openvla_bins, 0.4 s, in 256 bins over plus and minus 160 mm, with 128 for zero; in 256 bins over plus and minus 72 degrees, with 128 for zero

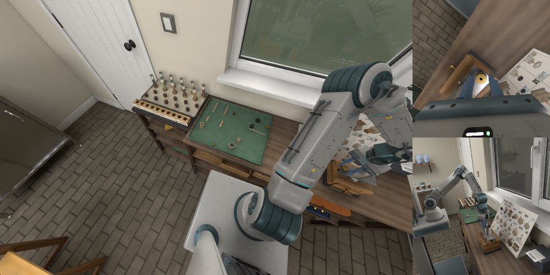R 657 138 640, 1 50 87, -36 -81 47, 33. Base. Camera 755, 0 -50 -87

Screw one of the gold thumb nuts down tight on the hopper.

127 128 126 128 104 86 78 128 128 128
